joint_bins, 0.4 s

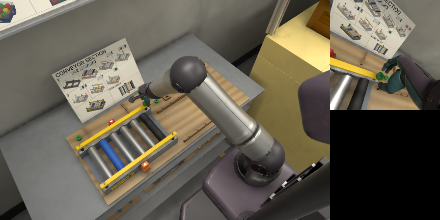R joints -23 52 -18 96 76 -2 -49, 631 71 152, 0 0 -100, 98 -20 0, 35, tips 15 22 125, 24 72 126, 6 72 125, -10 40 65, -21 39 59. Torso joints 877. Base. Camera 8 420 1130, 44 -33 -83, -61 -79 -1

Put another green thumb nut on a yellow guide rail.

141 147 123 113 115 128 158 93 128 128 128 128 128 128 128 128 128 128 128 128 128 128 128 128 128 128 128
